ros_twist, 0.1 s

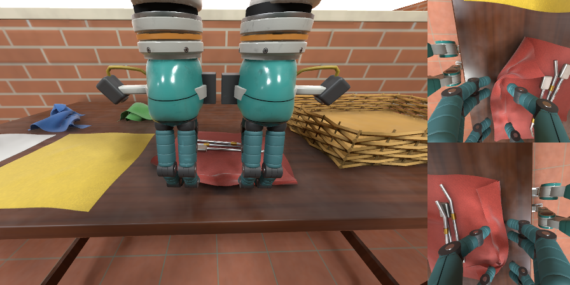R 369 -55 38, 9 -1 -100, -100 3 -9, 28, tips 0 -23 145, 12 22 147, -12 22 147. L 370 39 39, 9 -1 -100, 99 -4 9, 28, tips 0 23 146, 12 -22 147, -12 -22 147. Base. Head 0 29. Camera 192 0 178, 88 0 -48, 0 -100 0

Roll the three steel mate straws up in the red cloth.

right_twist: {linear: {x: 0.010, y: -0.020, z: 0.070}, angular: {x: 0.00, y: 0.00, z: 0.00}}
right_gripper: {position: 0.028}
right_thumb: {thumb_x: 0.000, thumb_y: 0.000, thumb_z: 0.000}
right_index: {index_x: 0.000, index_y: 0.000, index_z: 0.000}
right_middle: {middle_x: 0.000, middle_y: 0.000, middle_z: 0.000}
left_twist: {linear: {x: 0.010, y: 0.000, z: 0.060}, angular: {x: 0.00, y: 0.00, z: 0.00}}
left_gripper: {position: 0.028}
left_thumb: {thumb_x: 0.000, thumb_y: 0.000, thumb_z: 0.000}
left_index: {index_x: 0.000, index_y: 0.000, index_z: 0.000}
left_middle: {middle_x: 0.000, middle_y: 0.000, middle_z: 0.000}
cmd_vel: {linear: {x: 0.000, y: 0.000}, angular: {z: 0.00}}
head: {pan: 0.00, tilt: 0.00}
